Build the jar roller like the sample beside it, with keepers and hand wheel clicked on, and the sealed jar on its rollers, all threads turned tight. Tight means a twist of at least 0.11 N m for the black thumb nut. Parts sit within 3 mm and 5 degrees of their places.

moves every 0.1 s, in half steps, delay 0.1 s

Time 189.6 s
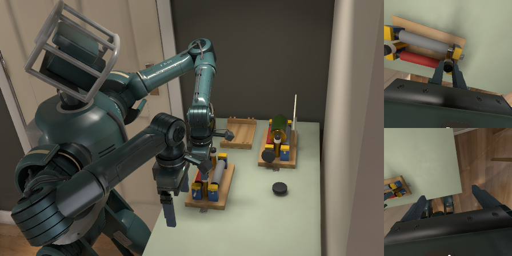C533 R477678438500600500477500403110e425629384 L492717514500600500472500404020e497644587

L502500501500610500500
L502500501499610502500e500506504
L502500501499610502500
L502500501500610500500
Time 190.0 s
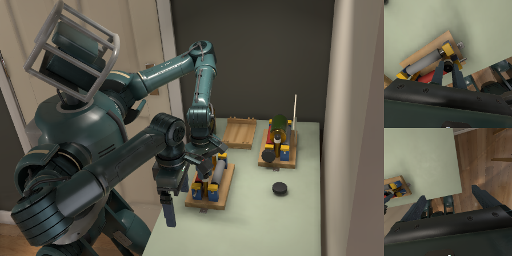C533 R477679438500600500477500403110e426629384 L492717514500600500406500465020e497647588

L501500503500610500500e501506503
L502500501499610502500
L502500501502610501500
L502500501500610500500e500504500
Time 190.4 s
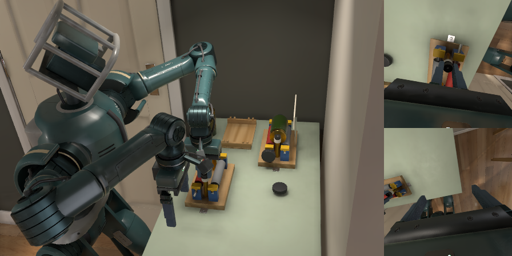C533 R477678438500600500477500403110e426629384 L492717514500600499407501536020e497648588

L502500501500610500500
L502498501500610500500
L502498501500610500500e500504500
L502498501500610500500
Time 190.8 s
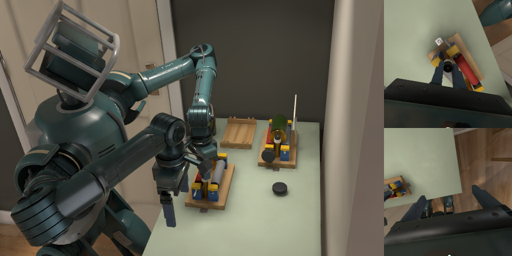C533 R477679438500600500477500403110e425629384 L492717514500600499463501593020e497650588

L502498501500610500500
L502498501500610500500e501502498
L502498501500610500500
L502498501500610500500
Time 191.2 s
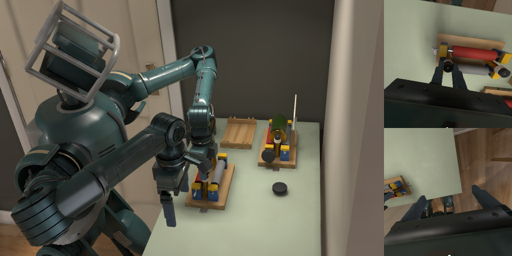C533 R477678438500600500477500403110e426629384 L492717514500600499543501590020e498651589

L502498501500610500500e500502500
L502498501500610500500
L502498501500584500500
L502498501500540500500
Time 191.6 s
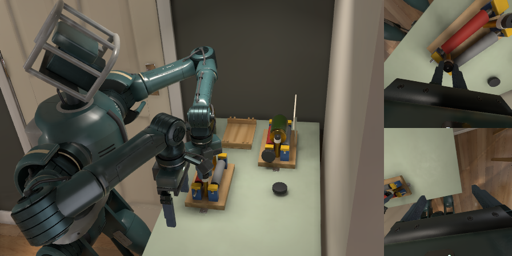C533 R477679438500600500477500403110e426629384 L492717514500600500596500529020e498652589

hold
hold
L502498501501500498511
hold
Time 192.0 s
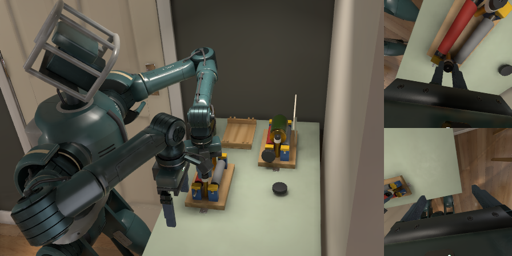C533 R477678438500600500477500403110e426629384 L492717514500600500599500512021e498653589

L500500500500500500500
hold
L500500500500492500500
L500500500500454500500
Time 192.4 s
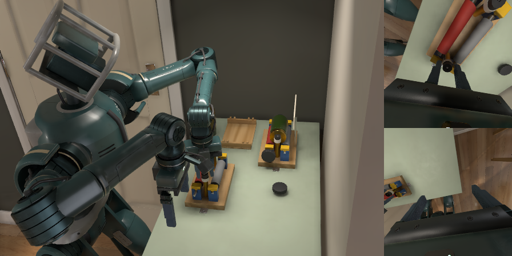C533 R477679438500600500477500403110e426629384 L493717514500600500599500512031e498653589

L500500500500412500500e499494497
L500500500500394500500
L498500499500390500500e499490497
L498500499500390500500
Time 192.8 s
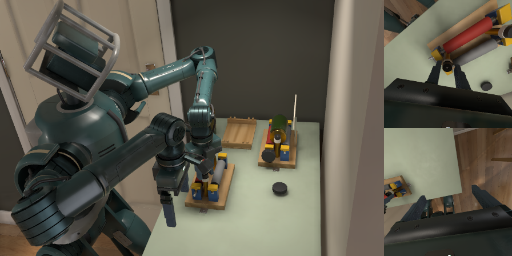C533 R477679438500600500477500403110e426629384 L493717514500600500579500561031e498652589

L500500500500390500500
L500500500500390500500e498490499
L500500500502390501500
L500500500502390501500
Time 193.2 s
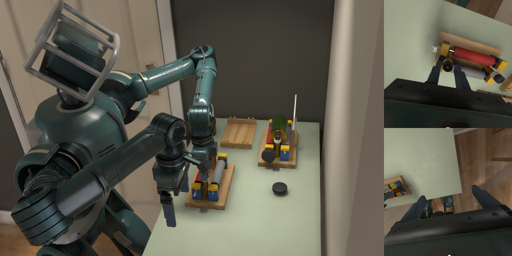C533 R477679438500600500477500403110e426629384 L493717514500600499509501600031e497650589

L500500500500390500500
L500500500501390498500e499490497
L500500500500390500500
L500500500500390500500
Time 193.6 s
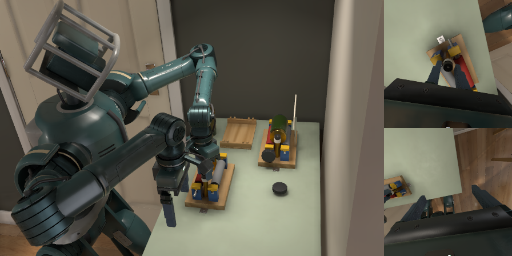C533 R477679438500600500477500403110e426629384 L492717514500600500432500574031e497649588

L500500500500390500500e498490499
L500500500502390501500
L500500500502390501500
L500500500500390500500e498490499
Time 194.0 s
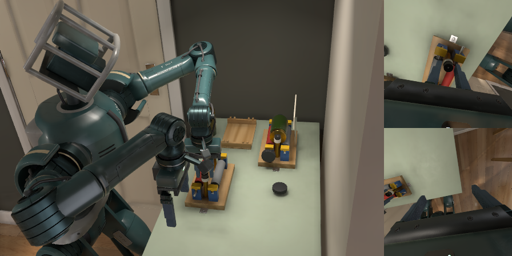C533 R477679438500600500477500403110e426629384 L492717514500600500401500490031e497647588

L500500500500390500500
L500498500500390500500
L500500500500390500500
L500500500500390500500e497488496
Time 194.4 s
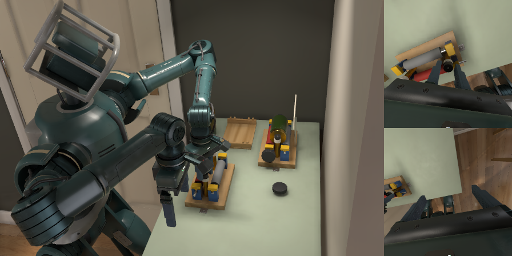C533 R477678438500600500477500403110e426629384 L492717514500600500432500427031e497646588

L500500500502390501500
L500500500500390500500
L500500500501390498500e498488495
L500500500500390500500
